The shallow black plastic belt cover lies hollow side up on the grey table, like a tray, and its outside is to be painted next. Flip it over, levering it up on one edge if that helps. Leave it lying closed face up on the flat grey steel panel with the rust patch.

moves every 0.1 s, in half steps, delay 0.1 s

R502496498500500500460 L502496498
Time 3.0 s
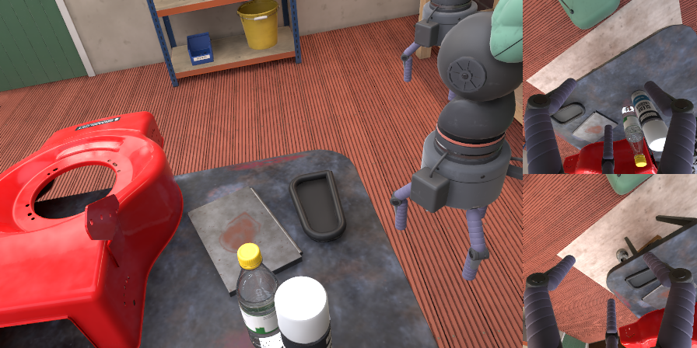C540 R569611430500600500506500400102e624481427 L544611339500600500506500400102e595492298

R489504494500494500460
R467516489500486502460
R436536480499470504500
R409554472501452506460
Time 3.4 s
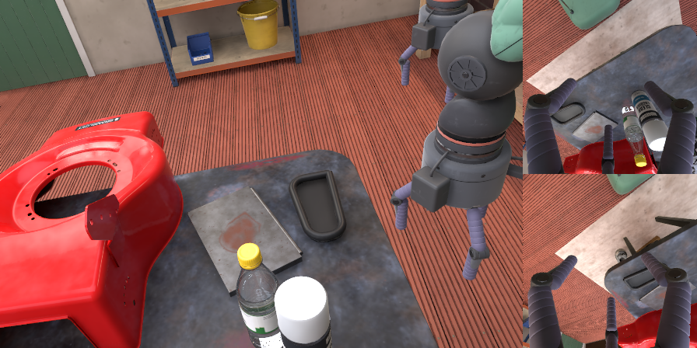C540 R566612429500600500510500401092e622482427 L544611339500600500506500400102e595492298

R392566468503436509462
R386570465502424510500
R388572465504416511500 L502498498
R390570465506412513500
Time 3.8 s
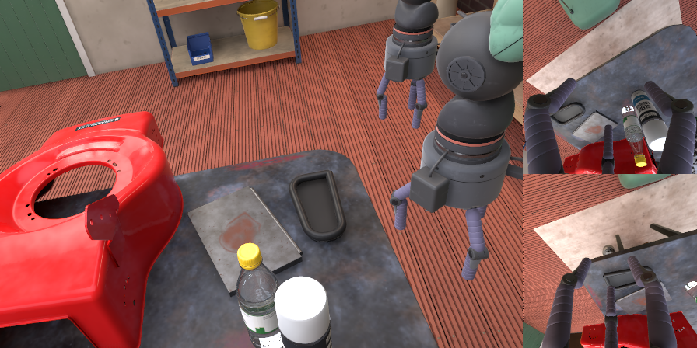C540 R549622425496600500542501409059e608491427 L544611339500600500506500400102e595492298

R398570466508408515500
R402568469510404516500
R409570472512402516500
R413570473514400516500
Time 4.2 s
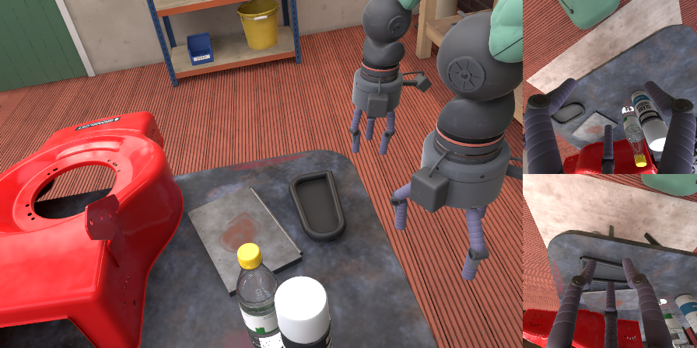C540 R533634420490599500580508441046e594502425 L544611339500600500506500400102e595492298

R421568476514406516500
R433566478514414516500
R446558484510430512500
R462548486509450509500
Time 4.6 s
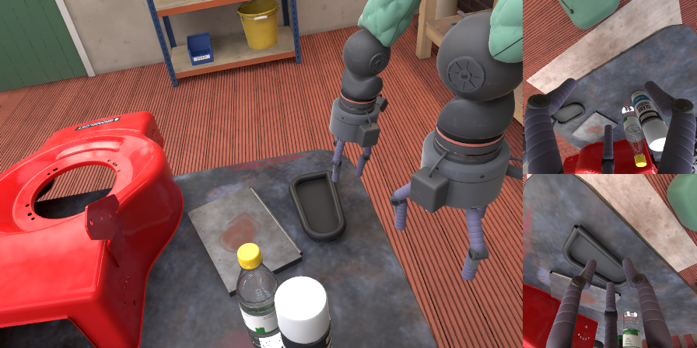C540 R521645416482598500598518487046e585513423 L544611339500600500506500400102e595492298

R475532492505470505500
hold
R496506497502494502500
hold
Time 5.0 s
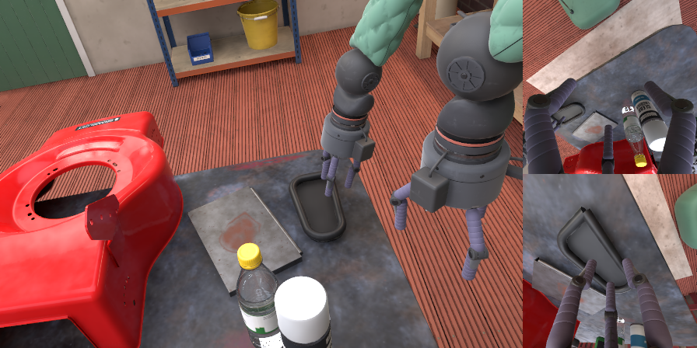C540 R517651415480598499598520504046e581520423 L544611339500600500506500400102e595492298

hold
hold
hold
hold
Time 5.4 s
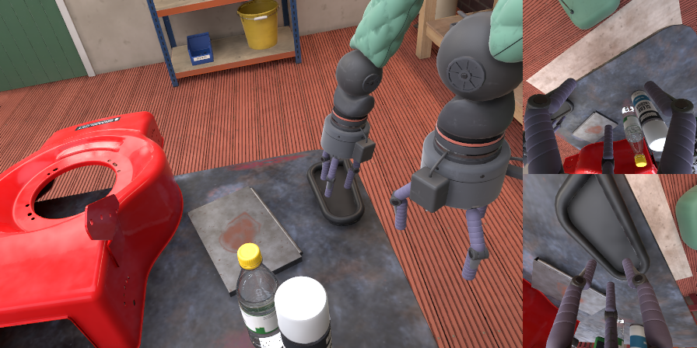C540 R516651415479598499598521505046e580520423 L544611339500600500506500400102e595492298

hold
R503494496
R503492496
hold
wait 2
